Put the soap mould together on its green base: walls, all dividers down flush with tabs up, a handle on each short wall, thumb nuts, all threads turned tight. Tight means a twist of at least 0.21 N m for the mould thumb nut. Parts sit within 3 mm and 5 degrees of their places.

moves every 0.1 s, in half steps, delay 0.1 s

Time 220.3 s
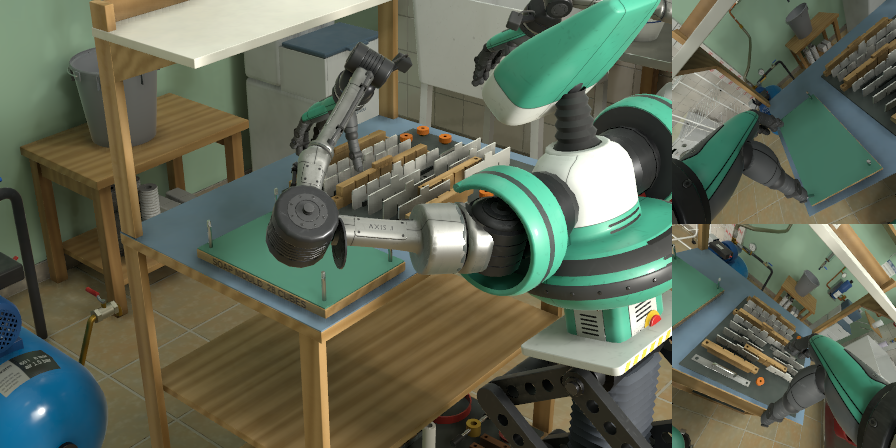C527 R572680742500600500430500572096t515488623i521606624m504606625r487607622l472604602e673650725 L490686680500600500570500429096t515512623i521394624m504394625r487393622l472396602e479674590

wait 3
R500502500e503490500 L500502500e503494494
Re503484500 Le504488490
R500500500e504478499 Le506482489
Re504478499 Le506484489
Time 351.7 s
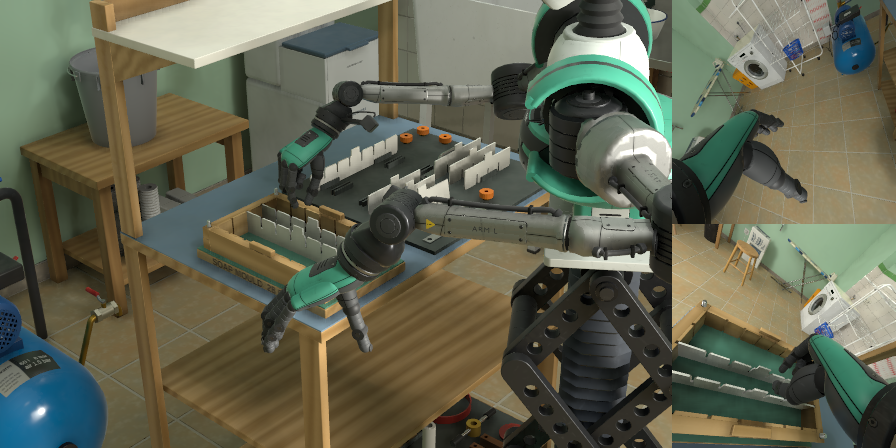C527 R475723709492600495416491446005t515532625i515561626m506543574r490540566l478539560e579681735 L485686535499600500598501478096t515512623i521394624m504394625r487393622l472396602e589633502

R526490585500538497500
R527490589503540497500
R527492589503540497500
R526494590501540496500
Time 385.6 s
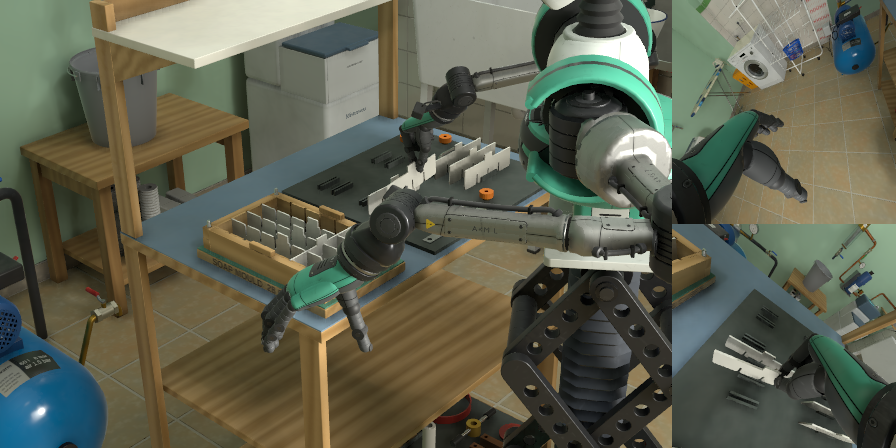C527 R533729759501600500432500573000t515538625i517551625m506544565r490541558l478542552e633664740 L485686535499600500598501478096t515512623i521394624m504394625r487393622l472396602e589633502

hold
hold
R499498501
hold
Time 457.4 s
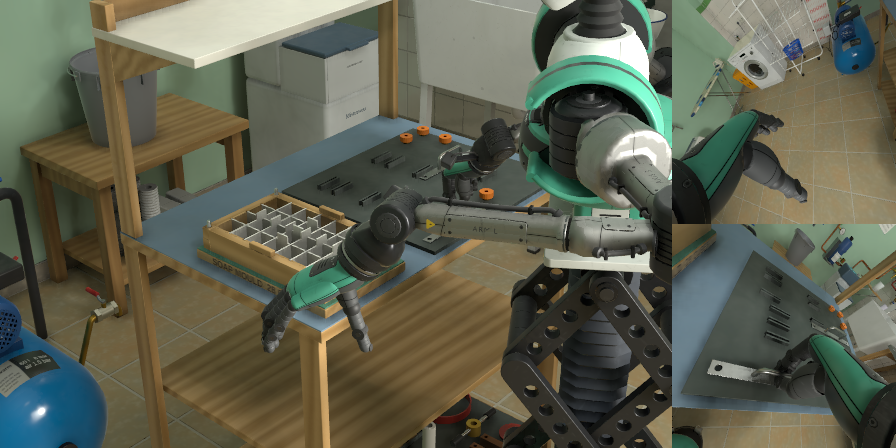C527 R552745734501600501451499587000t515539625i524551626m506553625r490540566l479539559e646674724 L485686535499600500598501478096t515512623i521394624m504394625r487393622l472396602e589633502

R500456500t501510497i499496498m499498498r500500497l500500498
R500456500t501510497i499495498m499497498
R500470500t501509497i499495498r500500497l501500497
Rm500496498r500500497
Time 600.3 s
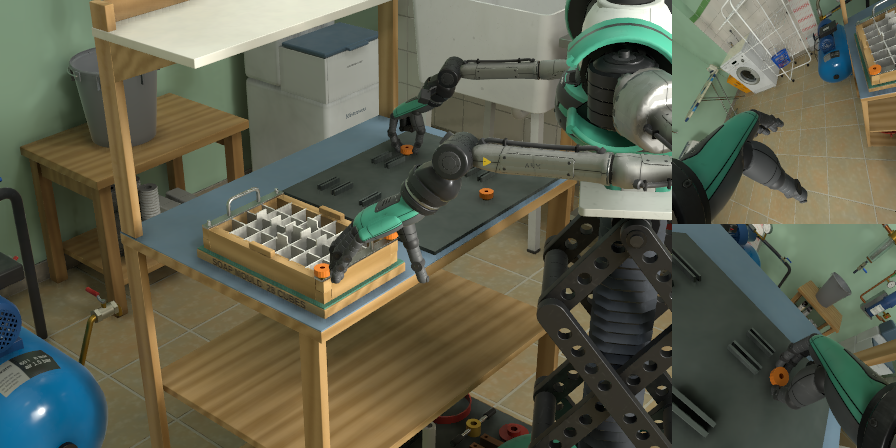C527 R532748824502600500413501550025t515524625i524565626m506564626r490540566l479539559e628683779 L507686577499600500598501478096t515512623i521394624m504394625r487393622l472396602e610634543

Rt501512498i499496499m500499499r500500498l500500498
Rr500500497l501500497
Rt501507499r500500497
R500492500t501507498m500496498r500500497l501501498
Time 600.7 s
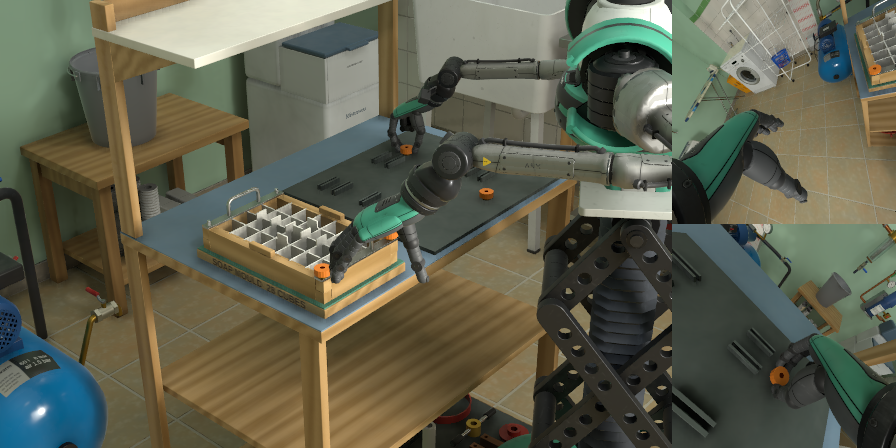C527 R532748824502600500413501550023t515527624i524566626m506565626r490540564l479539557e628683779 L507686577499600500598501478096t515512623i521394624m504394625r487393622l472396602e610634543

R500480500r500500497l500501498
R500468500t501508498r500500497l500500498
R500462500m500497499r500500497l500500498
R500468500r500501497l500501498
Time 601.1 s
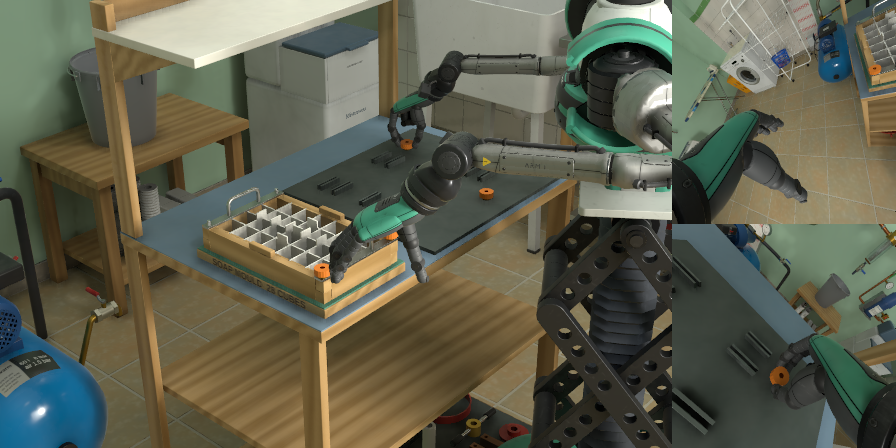C527 R532744824502600500414501550023t515527624i524565626m506564625r490540560l479540554e629682780 L507686577499600500598501478096t515512623i521394624m504394625r487393622l472396602e610634543

R500484500l500501498
hold
Rr500501498l500501499
hold
B501502500
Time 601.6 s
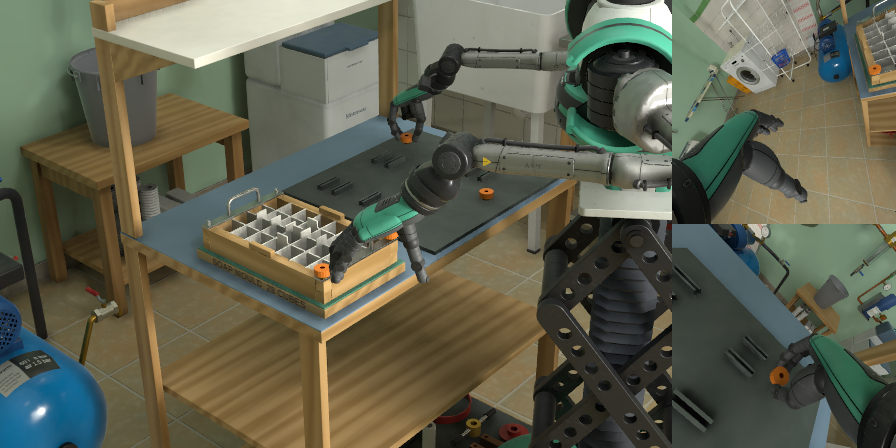C527 R532741824502600500414501550023t515527624i524565626m506564625r490541557l478541552e630680781 L507686577499600500598501478096t515512623i521394624m504394625r487393622l472396602e610634543

Rr499502499l500500499 B505508500
B510518500
R497498497500500500500 B515527500
Re501494504 B520536500
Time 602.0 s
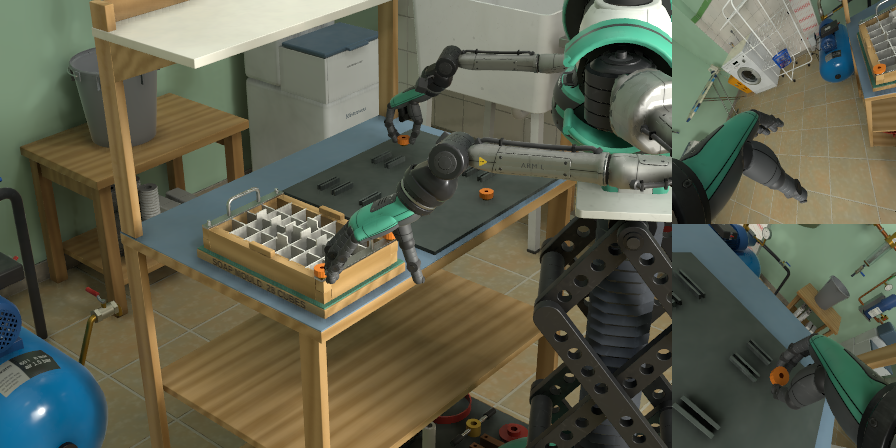C527 R529741821501600500414501550023t515527624i524565626m506564625r490543556l478542551e627680778 L504686574499600499598501478096t515512623i521394624m504394625r487393622l472396602e607634540

B525544501
B529550501
B531555500
B533559500
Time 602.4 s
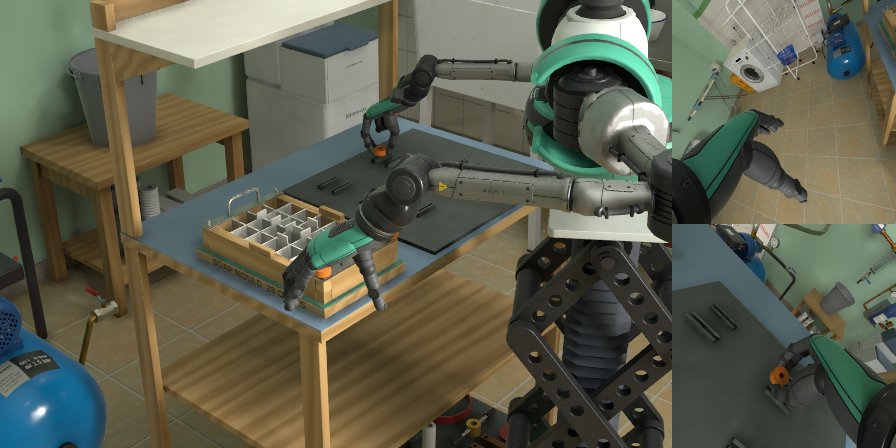C527 R514741804501600500413501550023t515527624i524565626m506564625r490543556l478542551e614679764 L489686557499600500598501478096t515512623i521394624m504394625r487393622l472396602e594634526

B534561501
B535562501
B535561500
B533558500
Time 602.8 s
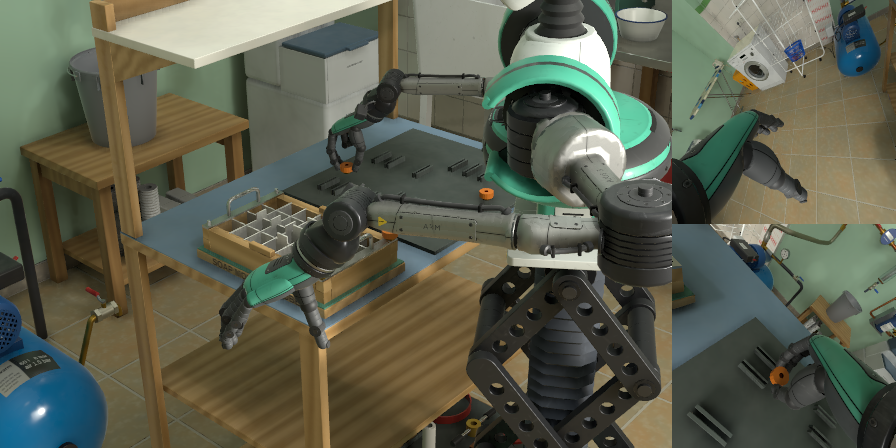C527 R494741783502600500413501550023t515527624i524565626m506564625r490543556l478542551e595679742 L469686535499600500598501478096t515512623i521394624m504394625r487393622l472396602e575634504

B530553500
B527548501
B524542501
B519534500
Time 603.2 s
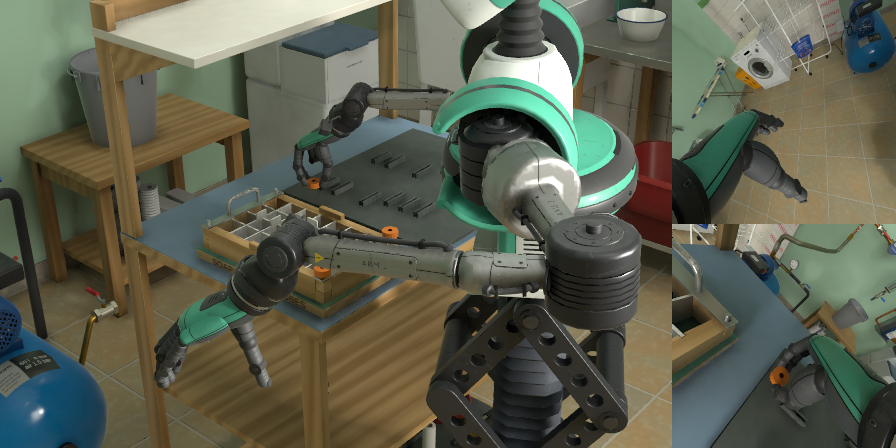C527 R477741764502600500413501550023t515527624i524565626m506564625r490543556l478542551e577679723 L452687516500600500598500478096t515512623i521394624m504394625r487393622l472396602e558634485

B514524500
B508514500
B503506500
hold
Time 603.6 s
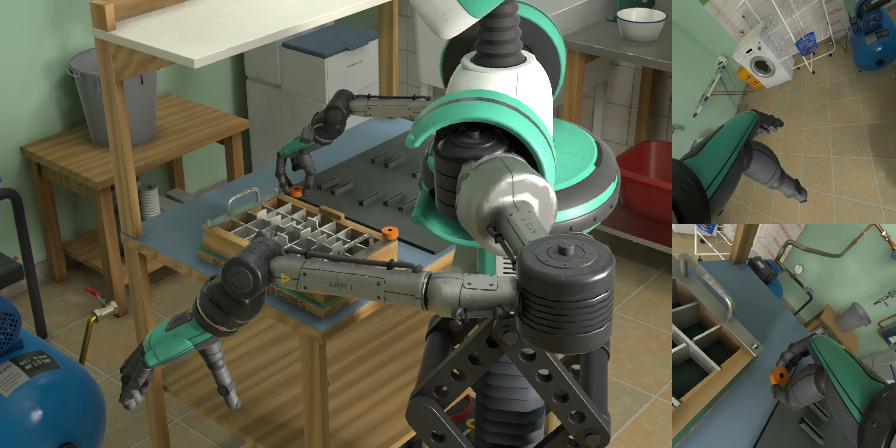C527 R470741756502600501413501550023t515527624i524565626m506564625r490543556l478542551e569679714 L445687508500600500598500478096t515512623i521394624m504394625r487393622l472396602e550634476

hold
hold
hold
hold
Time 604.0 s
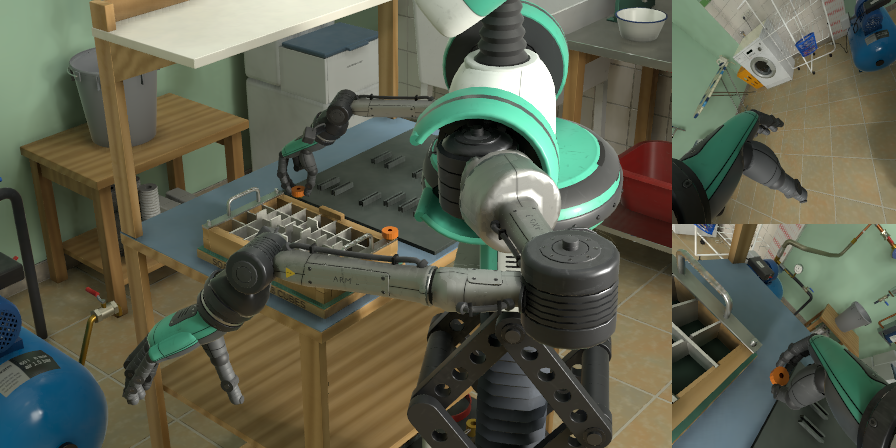C527 R471741757502600500413501550023t515527624i524565626m506564625r490543556l478542551e569679714 L446686509499600499598501478096t515512623i521394624m504394625r487393622l472396602e549634476

hold
hold
hold
hold
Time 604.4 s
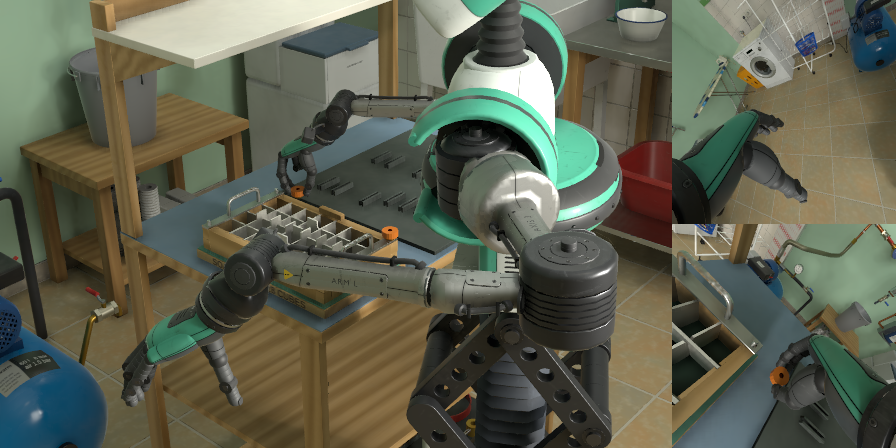C527 R471741757502600500413501550023t515527624i524565626m506564625r490543556l478542551e569679714 L446686509499600500598501478096t515512623i521394624m504394625r487393622l472396602e549634476

R499476499
R499452499
R500428500t500508498i500495498
R503418500
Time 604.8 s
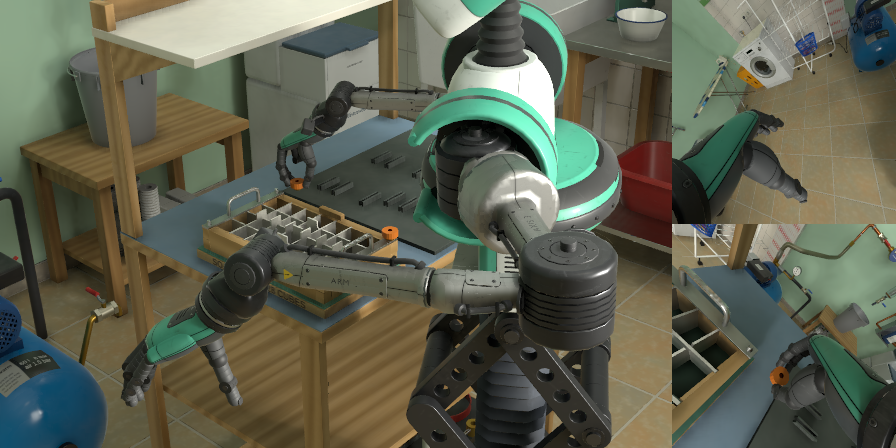C527 R470735757501600500413501550023t515527624i524565626m506564625r490543556l478542551e569678715 L446686509499600500598501478096t515512623i521394624m504394625r487393622l472396602e549634476

R503422500t500509498i499495498
R501438499500498500500t501510498i499494499
R497462497499494499500t501511498m500496499
R496482499499490499500
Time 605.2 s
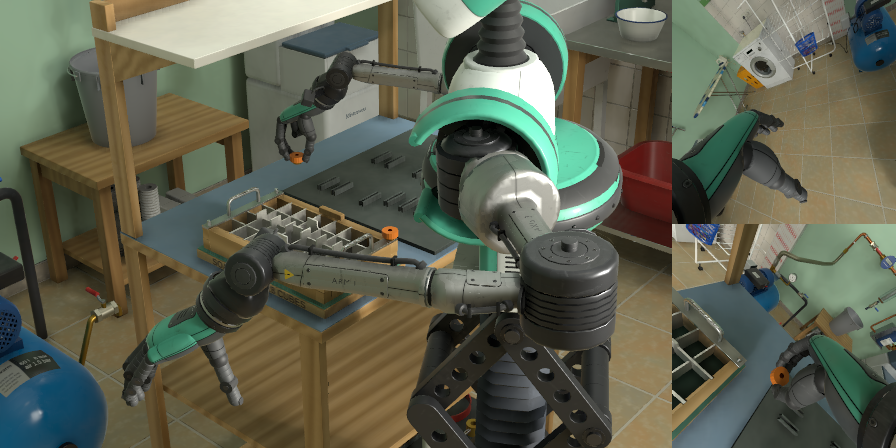C527 R471720757501600501413501549023t514527624i524565625m506564625r490543556l478542551e572673718 L446686509499600500598501478096t515512623i521394624m504394625r487393622l472396602e549634476

R496494499500488500500i499494498
R497496497500488500500
R496496496500488500500
R493498496500486500500
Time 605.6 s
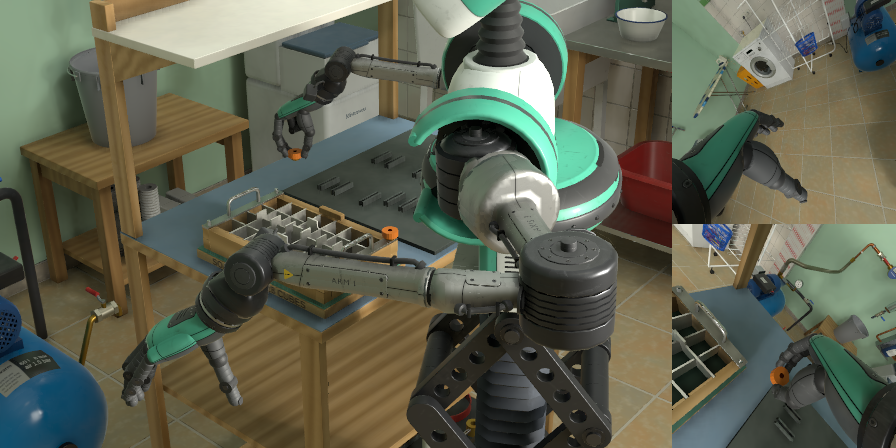C527 R470719756502600500409502542023t514527624i524565625m507565625r490543556l478542551e571671719 L446686509499600500598501478096t515512623i521394624m504394625r487393622l472396602e549634476

R492498494500478500500
R489496492500468500500
R487496490499464501500
R486496489499462501500
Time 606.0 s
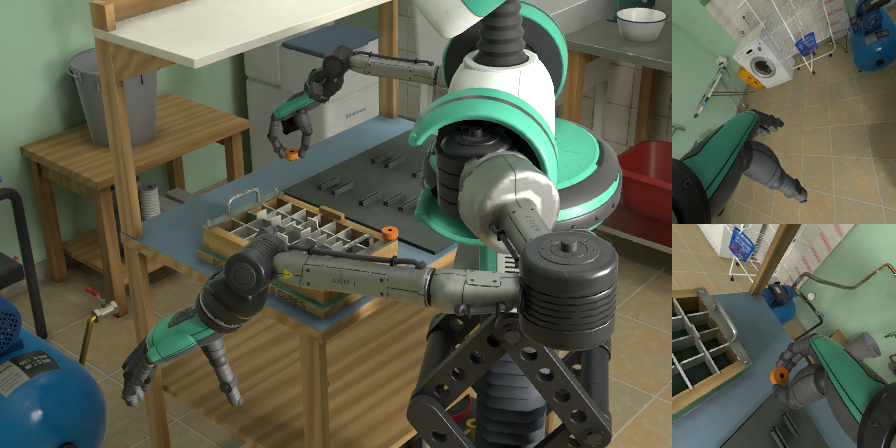C527 R468718755502600501403502525023t514527624i524565625m507565625r490543556l478542551e569670720 L446686509499600500598501478096t515512623i521394624m504394625r487393622l472396602e549634476

R486498489500460500500t502511497
R486496489501460501500
R486498489499460501500
R486498489499460501500
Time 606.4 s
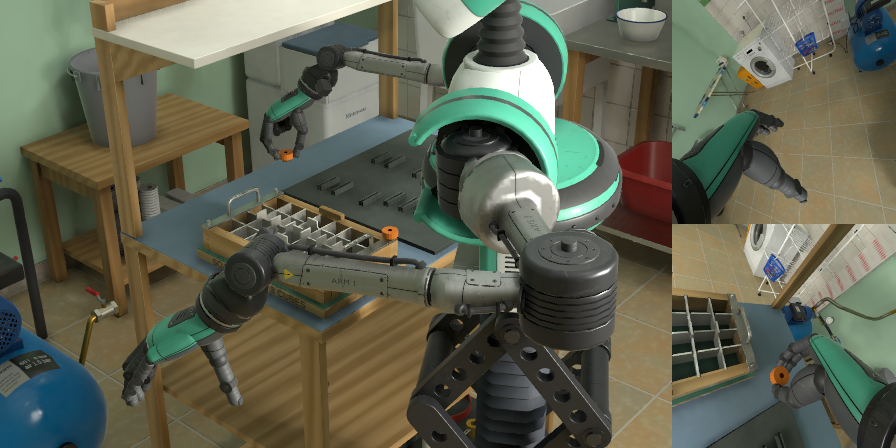C527 R465718752501600501400502497022t515527624i524565625m507565625r490543556l478542551e565670721 L446686509499600500598501478096t515512623i521394624m504394625r487393622l472396602e549634476

R486500489500460500500
R486500489501462501500
R486500489500462500500
R484500490500460500500
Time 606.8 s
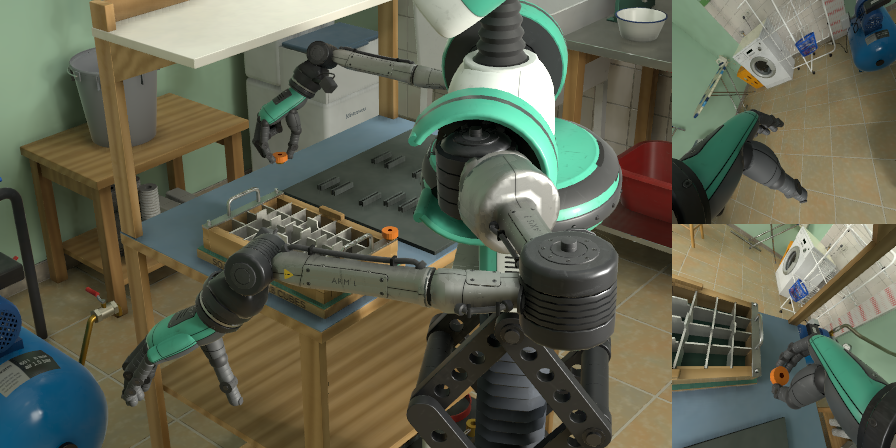C527 R462718750501600501405501469022t515527624i524565625m507565625r490543556l478542551e557671720 L446686509499600500598501478096t515512623i521394624m504394625r487393622l472396602e549634476

R486502489500460500500
R486502489500462500500
R487502490500468500500t503510497
R490500493500474500500
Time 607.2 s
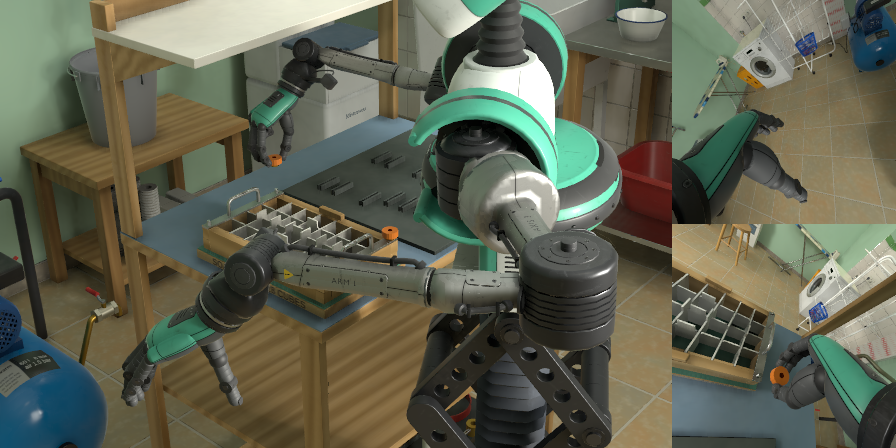C527 R459719748501600500417501444022t515527624i524565625m507565625r490543556l478542551e547671719 L446686509499600500598501478096t515512623i521394624m504394625r487393622l472396602e549634476

R494500494500482500500
R496500499500488500500
R497504497500490500500
R497506497500490500500
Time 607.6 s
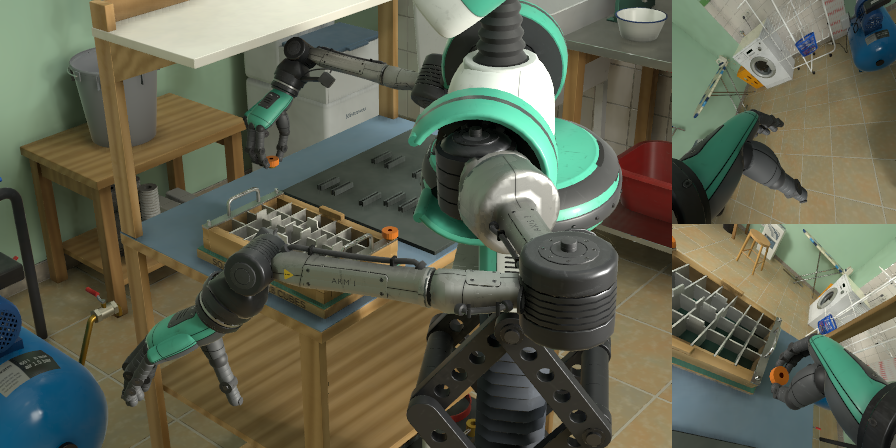C527 R458719747501600500425501434022t516527624i524565625m507564625r490543556l478542551e541669718 L446686509499600500598501478096t515512623i521394624m504394625r487393622l472396602e549634476

R497518497501492499500t500510498i499493498
R497528500500494500500
R497538500
R500536500501500501500
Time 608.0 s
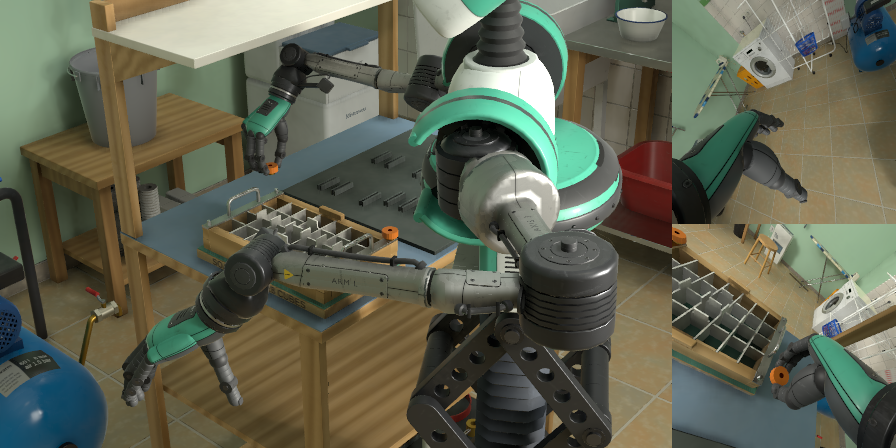C527 R457723746501600500429501430023t515527624i524565625m507564625r490543556l478542551e537669717 L446686509499600500598501478096t515512623i521394624m504394625r487393622l472396602e549634476

R500524500
hold
hold
hold
hold
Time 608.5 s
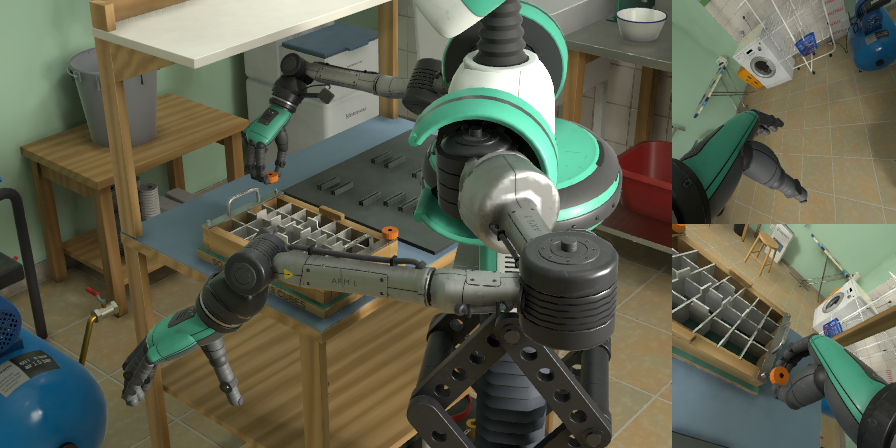C527 R457727746501600501429502430023t515527624i524565625m507564625r490543556l478542551e536671716 L446686509499600500598501478096t515512623i521394624m504394625r487393622l472396602e549634476

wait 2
R503500497
R506500494
R507500493
R508502491499500499500
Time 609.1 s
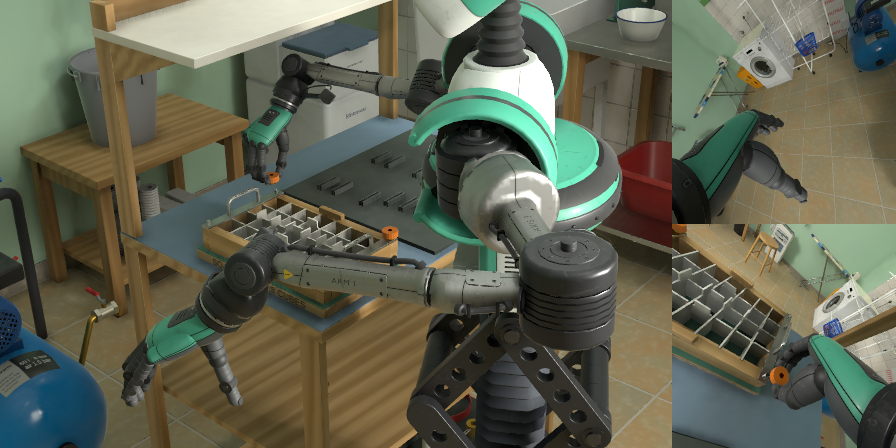C527 R458727746501600501428502430023t515527624i524565625m507564625r490543556l478542551e538671716 L446686509499600500598501478096t515512623i521394624m504394625r487393622l472396602e549634476

R508502491
R508502491
R508500491
R507502496
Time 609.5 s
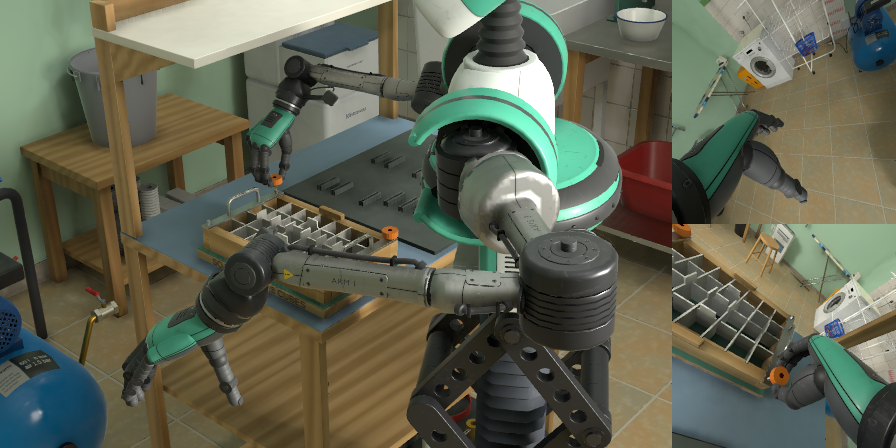C527 R459728744502600501428502430023t515527624i524565625m507564625r490543556l478542551e540672716 L446686509499600500598501478096t515512623i521394624m504394625r487393622l472396602e549634476

R504506499
R500508500
R499508499
R500506500
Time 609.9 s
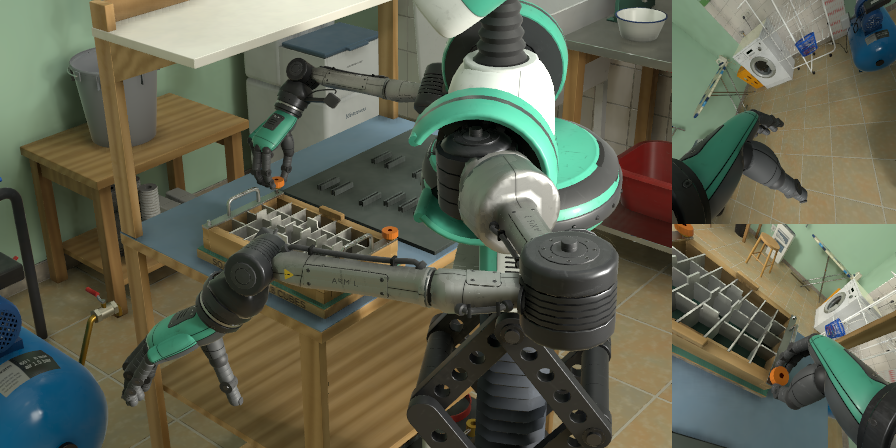C527 R460729743502600501428502430023t515527624i524565625m507564625r490543556l478542551e542673716 L446686509499600500598501478096t515512623i521394624m504394625r487393622l472396602e549634476

R500506500
R500504500
R500504500
R500504500
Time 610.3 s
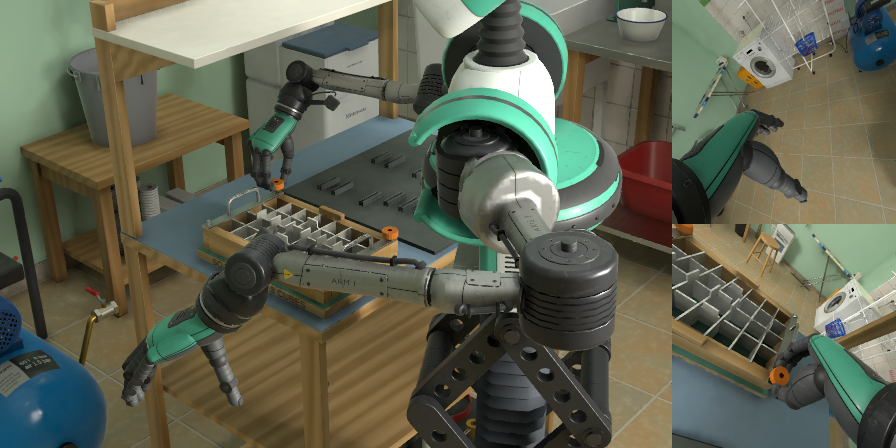C527 R460730743502600501429502430022t515527624i524565625m507564625r490543556l478542551e541673716 L446686509499600500598501478096t515512623i521394624m504394625r487393622l472396602e549634476

R500504500
R500498500
hold
Rt503511498
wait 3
R503500500500548500500
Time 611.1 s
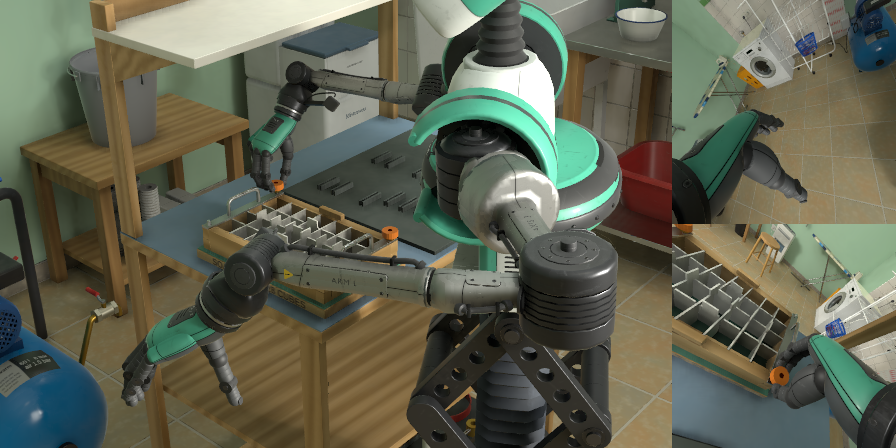C527 R460731744502600501429502430022t515527624i524565625m507564625r490543556l478542551e541673716 L446686509499600500598501478096t515512623i521394624m504394625r487393622l472396602e549634476

R503500500501596499500
R504498496501614501500e609536490
R503498497500610503500e575552467
R501500499500610503500e547552459
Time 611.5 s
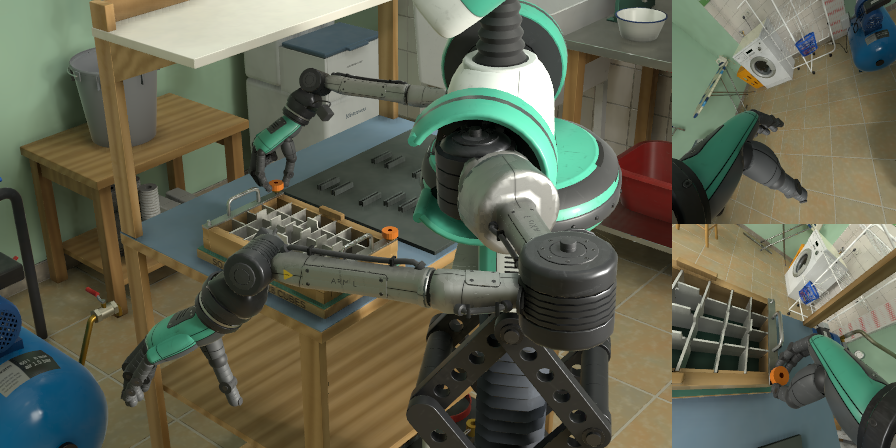C527 R460731744502600501403503475022t515528624i525565625m506565625r490543556l478542551e556678716 L446686509499600500598501478096t515512623i521394624m504394625r487393622l472396602e549634476

R501500499500610500500i498493498m499494497
R501498499500612500500
R501500499500618500500e465554445
R501500499503622500500
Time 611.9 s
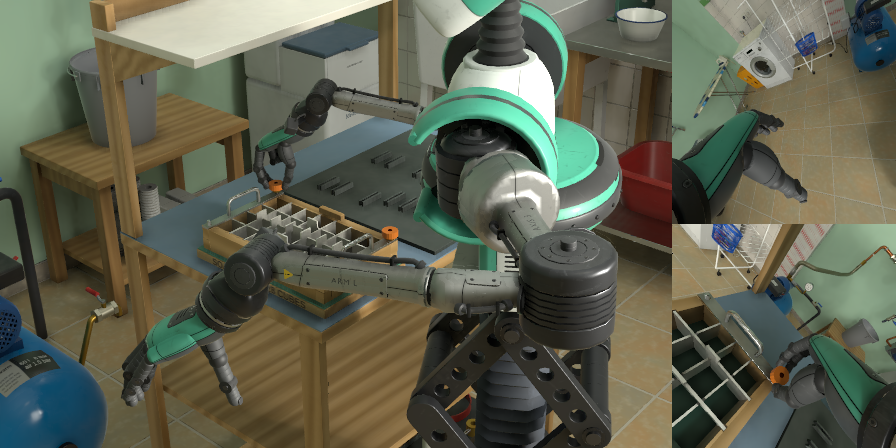C527 R460731743501600500413501550022t515528624i524566625m506564625r490543556l478542551e562687708 L446686509499600500598501478096t515512623i521394624m504394625r487393622l472396602e549633476

R500500497501624499500t502509497m500496499
R499498499501626499500t501505499i499496499m500498500
R499498499501626499500t500501500i500499500m500501500
R500498497503582497500t499500500i500501500
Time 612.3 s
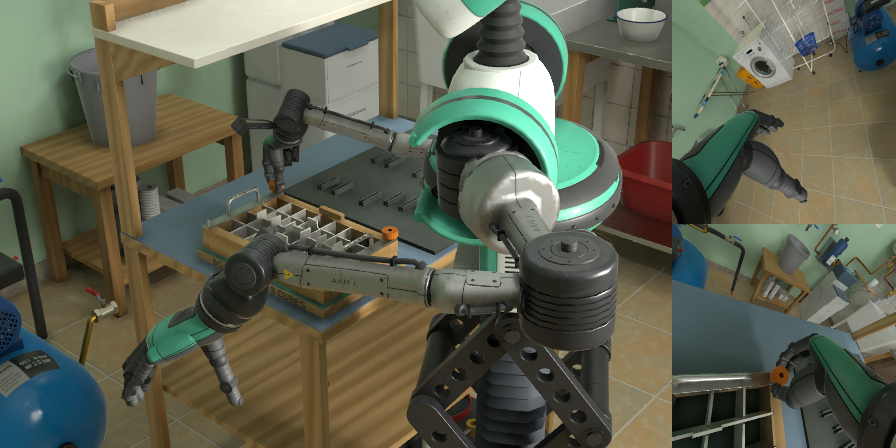C527 R460731743500600500483500598023t516527624i524565625m506564625r490543556l478542551e546696695 L446686509499600500598501478096t515512623i521394624m504394625r487393622l472396602e549634476

R499498499503488497500t500499500i500502500m500502500
R501500501500412497500i500502500m500502500e584502538
R504498501500380500500t501498500i500503500m500502500
R503498500500376500500t500498500i500501500m500502500
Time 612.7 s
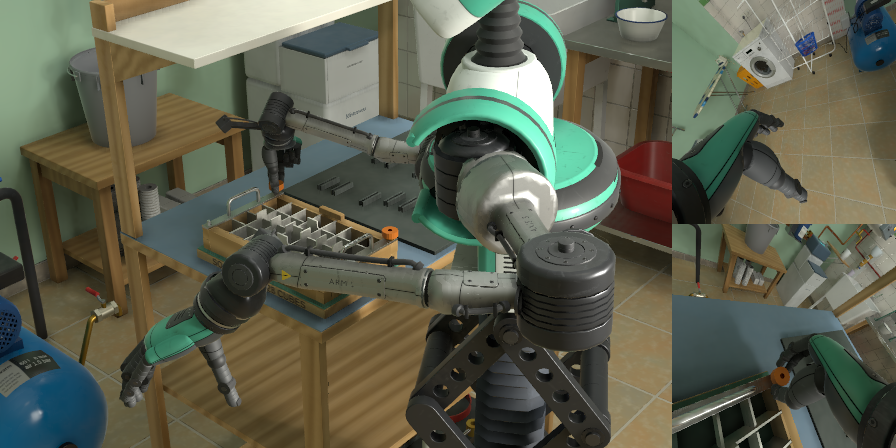C527 R460731743502600501488499599027t516525625i524567625m505567625r490543556l478542551e544696695 L445687509499600500598500478096t515512623i521394624m504394625r487393622l472396602e549634476

R500498500500374500500i500501500r500499502l500499501
R497498500499378501500m500501500r500498504l501499504
R497498500499384501500r500499504l500499503
R499498501497390503500t499500500m501501500l501499505
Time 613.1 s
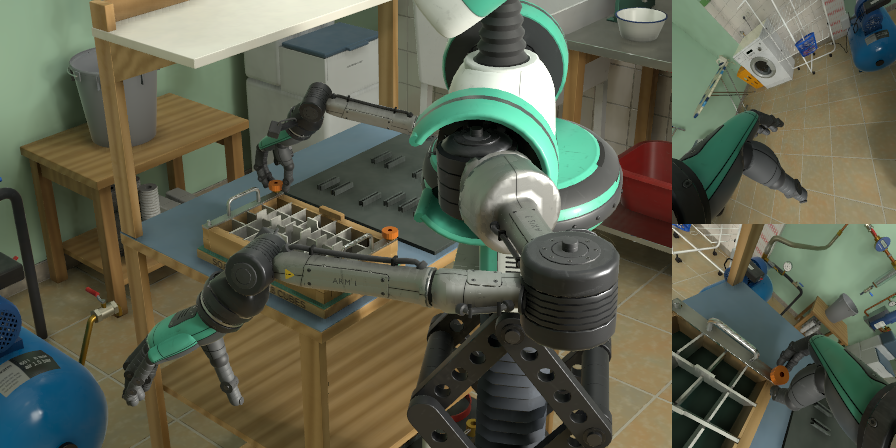C527 R460731743503600501416502554031t516523625i524569625m505569625r490542558l478541552e560689706 L446686509499600500598501478096t515512623i521394624m504394625r487393622l472396602e549634476

R499498501497392503500r500498504
R499498501497392503500t499503500i500499500m501499500r500499506l501499505
R500498500499386501500t500506500i500495500m500495500r500499505
R500496500499386501500t500506500
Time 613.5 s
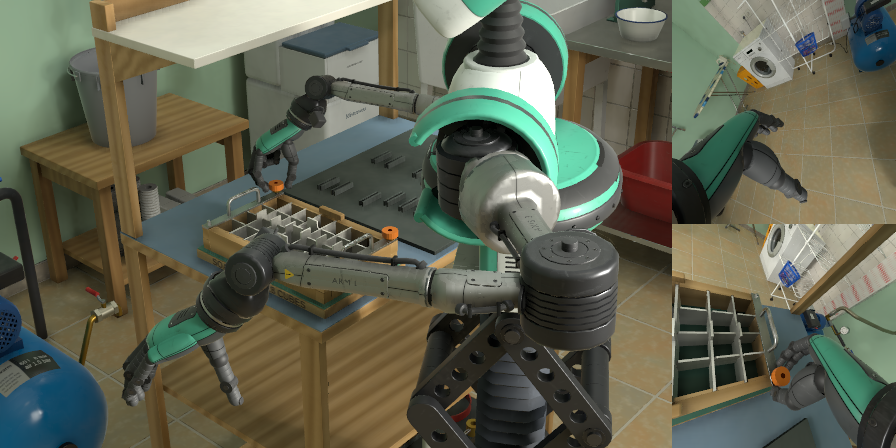C527 R460731743503600501402503480030t515524625i524569625m506569625r490540564l479539558e557680714 L446686509499600500598501478096t515512623i521394624m504394625r487393622l472396602e549634476

R499496499497456503500t500506500i500495500m499500500
R499498499499550501500t500504499i499499500m500499499
R500500497500604500500t500510497i499498499m500497499r500501498l500500498e590534488
R501498499499614501500t502513496i499496498m500494498r500500497e571554463
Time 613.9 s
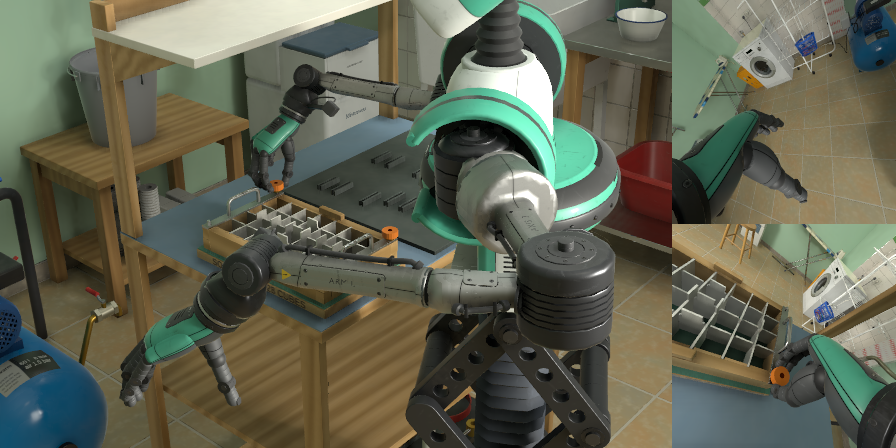C527 R460731744502600501412502453025t515527625i524566626m506567625r490540566l479539560e550678715 L445687509499600500598500478096t515512623i521394624m504394625r487393622l472396602e549634476

R500498500500614503500r500500497l501500497e545558452
R499498501501616501500i499495499r500500497
R497498500501616501500r500500497l501501497
R499498501501620501500r500500497
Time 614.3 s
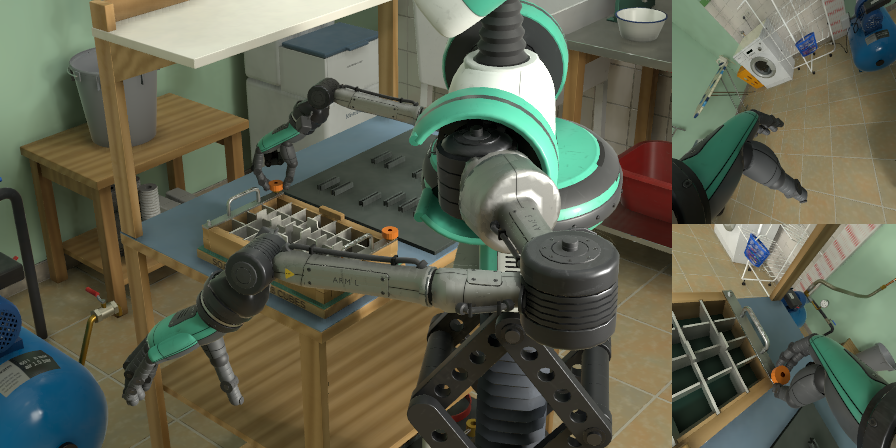C527 R460731743502600500405502531023t514529624i524566625m506567625r490540563l479539557e561688707 L446686509499600500598501478096t515512623i521394624m504394625r487393622l472396602e549634476

R499498501500624500500r500500497l500500498
R499498501501628499500r500501497l500500498
R499498501501628499500t501506499i499497499m500497499r500500499l500500499
R499498501501626499500t500501500i500499500m500501500r500500501l500500501
